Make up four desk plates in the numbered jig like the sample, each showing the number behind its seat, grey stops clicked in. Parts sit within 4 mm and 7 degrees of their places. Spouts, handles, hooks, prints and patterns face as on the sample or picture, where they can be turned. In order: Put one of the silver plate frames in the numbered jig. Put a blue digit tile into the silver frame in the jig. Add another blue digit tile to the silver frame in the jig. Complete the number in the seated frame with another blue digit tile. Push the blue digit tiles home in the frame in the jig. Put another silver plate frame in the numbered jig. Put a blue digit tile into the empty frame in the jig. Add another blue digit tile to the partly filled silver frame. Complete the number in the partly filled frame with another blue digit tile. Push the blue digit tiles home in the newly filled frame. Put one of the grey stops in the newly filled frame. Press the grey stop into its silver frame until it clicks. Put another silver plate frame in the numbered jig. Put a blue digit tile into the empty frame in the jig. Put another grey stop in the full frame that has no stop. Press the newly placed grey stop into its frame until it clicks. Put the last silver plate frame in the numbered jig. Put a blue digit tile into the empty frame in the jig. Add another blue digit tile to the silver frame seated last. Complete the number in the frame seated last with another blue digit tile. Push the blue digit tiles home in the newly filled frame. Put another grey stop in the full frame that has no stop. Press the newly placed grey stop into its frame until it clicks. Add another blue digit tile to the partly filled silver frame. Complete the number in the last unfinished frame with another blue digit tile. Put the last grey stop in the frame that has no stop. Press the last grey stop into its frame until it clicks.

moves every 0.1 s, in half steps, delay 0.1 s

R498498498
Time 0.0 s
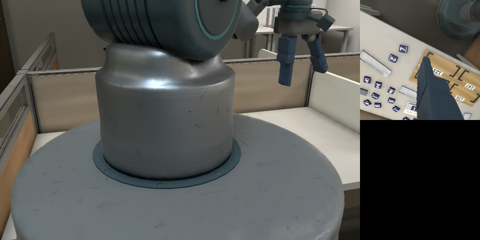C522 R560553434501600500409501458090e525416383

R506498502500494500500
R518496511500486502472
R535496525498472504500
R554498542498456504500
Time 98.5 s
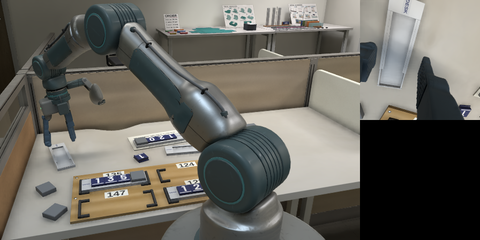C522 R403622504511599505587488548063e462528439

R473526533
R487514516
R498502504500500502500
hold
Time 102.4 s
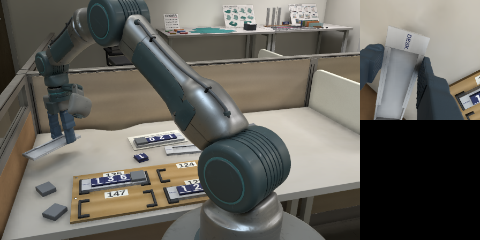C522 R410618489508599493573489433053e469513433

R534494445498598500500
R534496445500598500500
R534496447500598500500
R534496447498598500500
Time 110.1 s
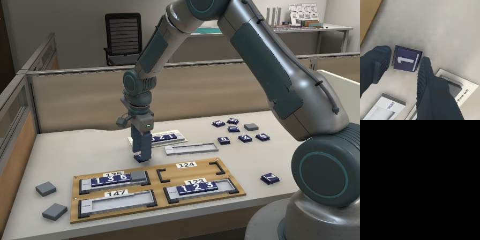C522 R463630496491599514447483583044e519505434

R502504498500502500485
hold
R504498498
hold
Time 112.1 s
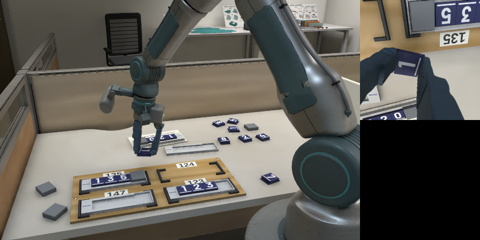C522 R467618470485599500401485495035e528491421

R515498425500410498500
R515496425500410498500
R515496425498410498500
R517496427500410498500
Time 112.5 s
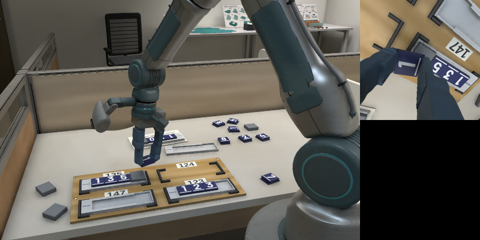C522 R470618454490599492426488433035e529488415

R517498425500410498500
R515502425500410498500
R515508427500412500500
R515514435500420500500
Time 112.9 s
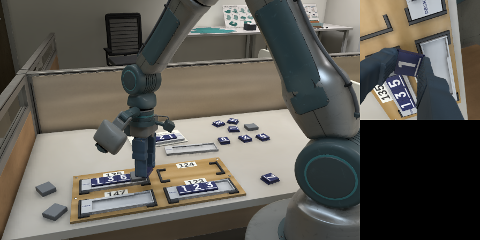C522 R473619438498599490485490402035e529486408

R512518444502432500500
R508520460500452500500
R507518474500470500500
R504510488500486500500
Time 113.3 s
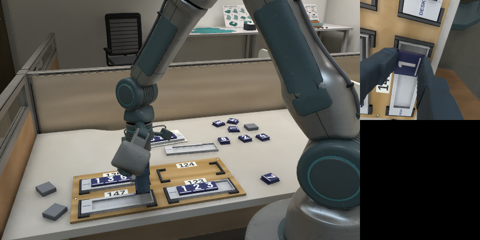C522 R474623429502600491523491403035e526486405

hold
hold
hold
hold
R504506498
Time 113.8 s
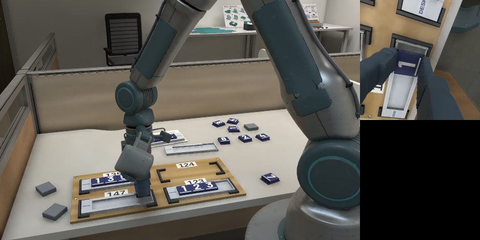C522 R475624428503600491525490404035e526486405

R506514496
R504518496
R502514498
R502508500
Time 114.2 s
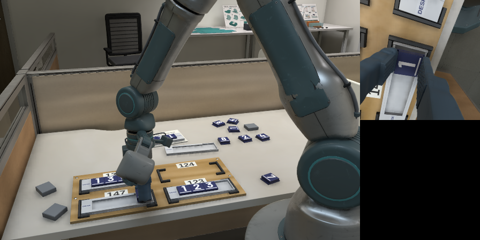C522 R475628428503600491525490404035e523488406

R502502500500500500510
R502500500500500500509
hold
hold
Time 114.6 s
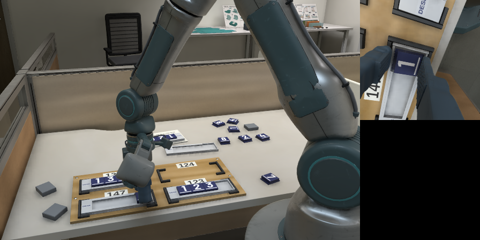C522 R475629428503600491525490404044e523488407

hold
hold
R512490502
R524484507
R539486524500500502500
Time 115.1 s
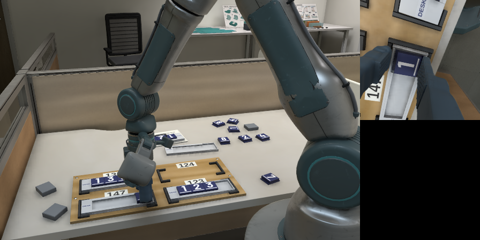C522 R477627429503600491525490404044e525487406

R544494540
R533504537
R511508522
R492506508
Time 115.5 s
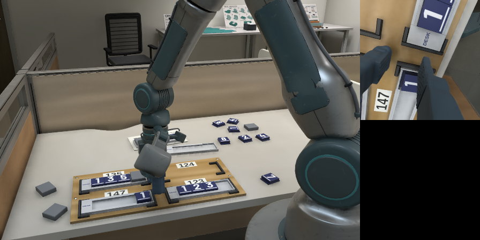C522 R483628436502600490525490404044e528487410

R480500497
R468498491
R458498488
R455498486
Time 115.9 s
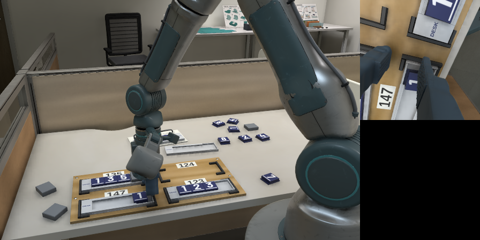C522 R476628435502600491525490404044e524489410

R460496488
R478496493
R494498498
hold
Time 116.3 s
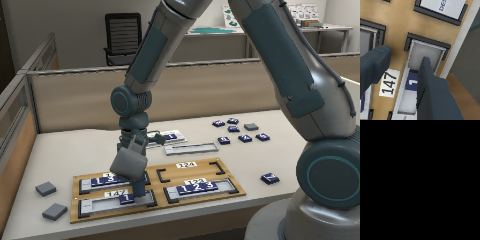C522 R471628433502600491525490404044e521490409

hold
R508482500
R510466502500496500509
R500460500500482500500
R482462497500468500500
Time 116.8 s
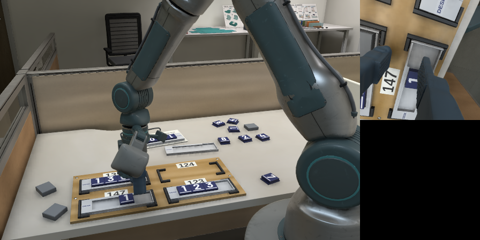C522 R472624433502600491528490404046e524488407

R464470495498448500500
R452478492498430500500
R444486492500420500500
R438492490500414500500
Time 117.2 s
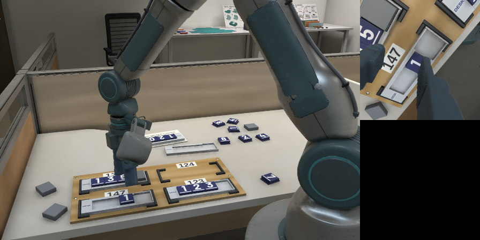C522 R463618432507599492566490425053e519490406

R438496490500410500500
R438498490498410500500
R438496492500412500500
R438498492500412500500
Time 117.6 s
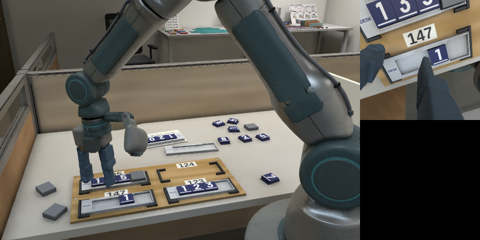C522 R449618430511599498598489483053e510496404

R438498490500410500500
R438498490500410500500
R438502492500410500500
R440510492502412500500
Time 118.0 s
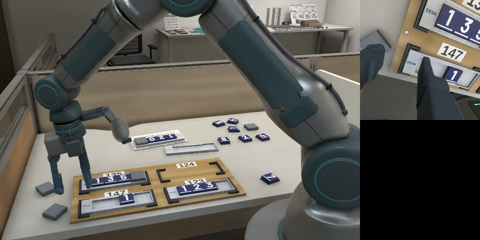C522 R435618428511599505587488548053e502502401

R446518492502422502500
R454522492500434502500
R468524495500452502500
R480522497500470502500
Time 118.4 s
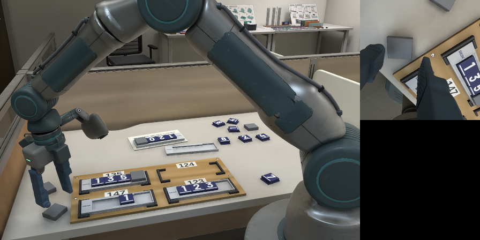C522 R423622427507599511548487587053e496508399

R492512498500486502500
hold
hold
hold
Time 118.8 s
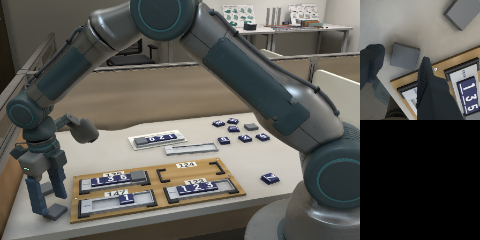C522 R421625426505599512539487591053e495509399

R502508500
R504520498
R504526498
R502524498
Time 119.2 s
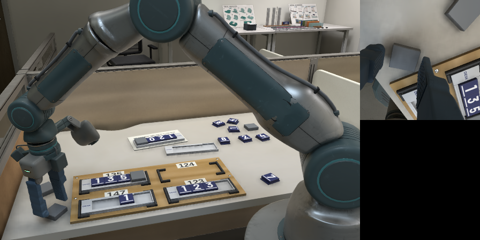C522 R422629426505599511540487591053e493510400

R502514500
R502504500502500500485
R502498498
R502498496
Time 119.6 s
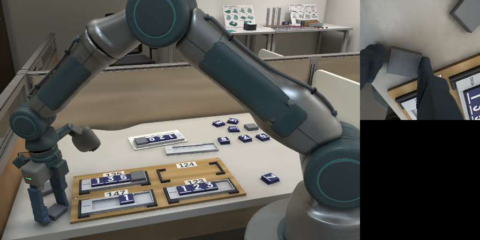C522 R421632426505599512540487591053e492511400

hold
hold
hold
R502496498500500500492
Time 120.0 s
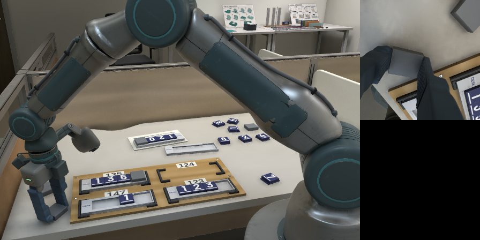C522 R421632426505599512540487591043e492511400

hold
hold
R502498500
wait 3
R502498502
hold
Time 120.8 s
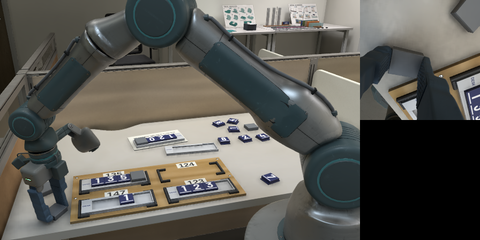C522 R421632426505599512540487591043e492512400

hold
hold
R504478498
R510458500500504500500
R526446501500516502500
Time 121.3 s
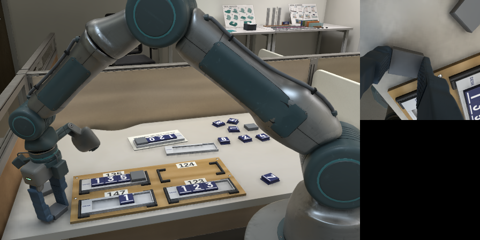C522 R421629426505599512540487591043e494509399

R546446506500528502500
R572456509498546500500
R594470512498560498500
R610482514500570498500
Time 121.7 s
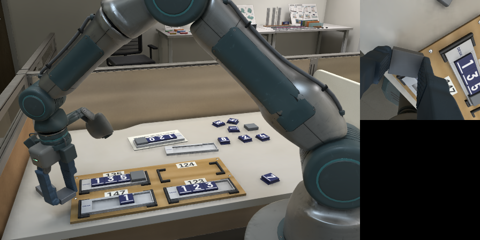C522 R433620428507599510563488577043e505499400

R619488517500576498500
R623494517500578500500
R621496515500578500500
R621496515498580498500
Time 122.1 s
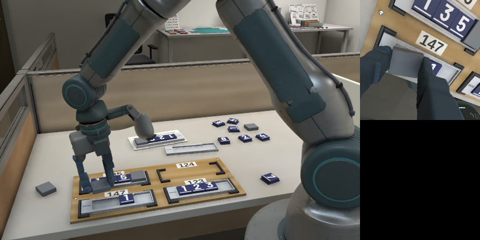C522 R459618432510599504595489530043e519489402

R621498515498580498500
R623498517500578498500
R623498515500578498500
R621496515500578500500
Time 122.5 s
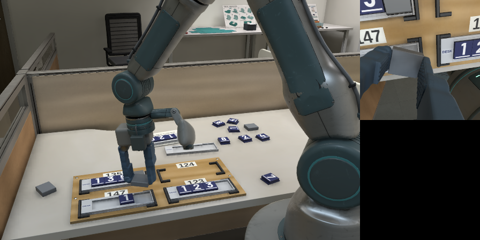C522 R485618435510599497595489471043e534482404

R621498517500578500500
R621502517500578498500
R619508517502576498500
R608514514502568498500
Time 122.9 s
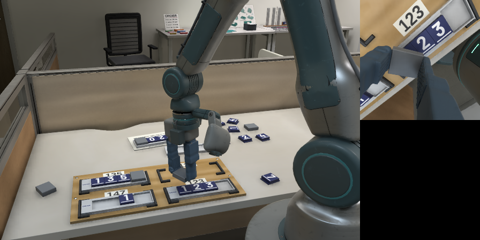C522 R511619439506599491563489423043e548478404

R592518512500558498500
R566520509500542498500
R542520506502526498500
R520512503502512498500
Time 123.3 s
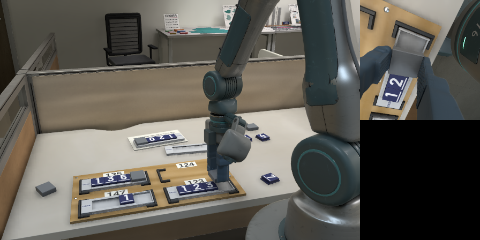C522 R528623441502599489528489405043e553478407

hold
hold
hold
hold
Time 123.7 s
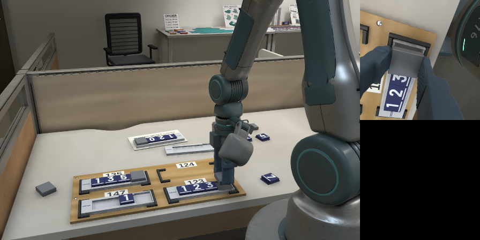C522 R530624442502599490525490404043e553478408

hold
R500498498
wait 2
R500506498500502500500
R500514498
R500518498500502500500
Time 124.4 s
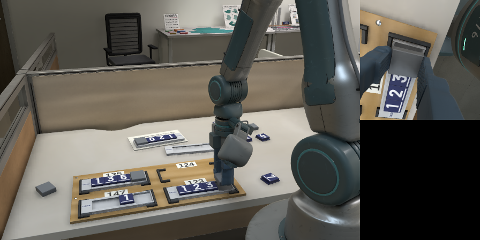C522 R529626442502599490524490404043e552479409

R502516498
R502510498
R502504498500500500510
R500500498500500500509
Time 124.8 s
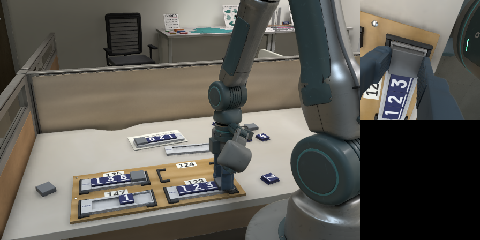C522 R530629441502599490524490403044e551480412

R500498498
hold
hold
hold
R502484496
